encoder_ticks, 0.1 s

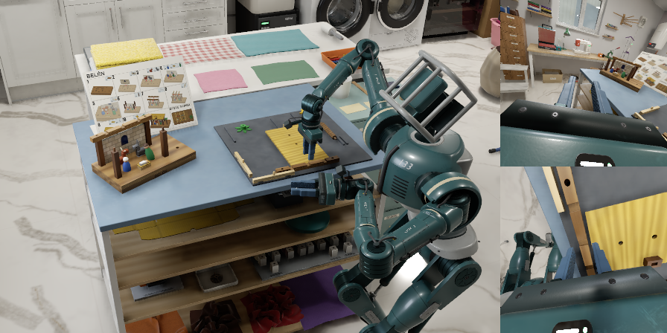R joints 6 126 -8 134 -63 66 24, 294 -345 68, 0 0 -100, 15 -99 0, 32. L joints 84 28 -90 137 -6 -94 -92, 455 13 187, 97 -26 0, -26 -97 -1, 30. Torso joints 314. Base. Camera 903 1400 1225, -18 -81 -55, -98 21 0
2113,3485,1959,3567,1333,2795,2326,32,3003,2367,1018,3605,1974,981,997,30,314,0,0,2048

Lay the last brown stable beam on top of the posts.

2118,3484,1950,3573,1329,2792,2328,32,3003,2366,1018,3605,1974,981,997,30,314,0,0,2048
